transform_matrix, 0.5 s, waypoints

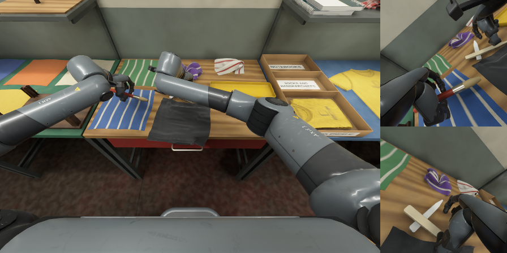R 670 37 827, -2 1 -100, 88 -48 -2, 28, tips 18 15 108, 27 76 109, 6 44 75, -13 40 67. L 605 276 855, 2 0 -100, -99 15 -2, 5, tips 17 -30 108, 25 -59 109, 6 -44 65, -13 -42 58. Base. Head 0 55. Camera 123 0 1304, 57 0 -82, 0 -100 0
right matrix: 0.479 0.878 -0.016 0.670 0.878 -0.479 0.007 0.037 -0.001 -0.018 -1.000 0.827; gripper: 0.028; thumb: 0.018 0.015 0.108; index: 0.027 0.076 0.109; middle: 0.006 0.044 0.075; ring: -0.013 0.040 0.067
left matrix: -0.149 -0.989 0.016 0.605 -0.989 0.149 0.000 0.276 -0.002 -0.016 -1.000 0.855; gripper: 0.005; thumb: 0.017 -0.030 0.108; index: 0.025 -0.059 0.109; middle: 0.006 -0.044 0.065; ring: -0.013 -0.042 0.058
base: 0.000 0.000 0.000
head: -0.001 0.959

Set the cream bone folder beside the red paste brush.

right matrix: 0.540 0.842 -0.001 0.675 0.842 -0.539 0.007 0.063 0.005 -0.005 -1.000 0.818; gripper: 0.022; thumb: 0.018 0.019 0.108; index: 0.027 0.072 0.109; ring: -0.013 0.040 0.066
left matrix: -0.108 -0.994 0.004 0.598 -0.994 0.108 -0.001 0.298 0.001 -0.004 -1.000 0.855; gripper: 0.000; thumb: 0.018 -0.034 0.106; index: 0.025 -0.056 0.107
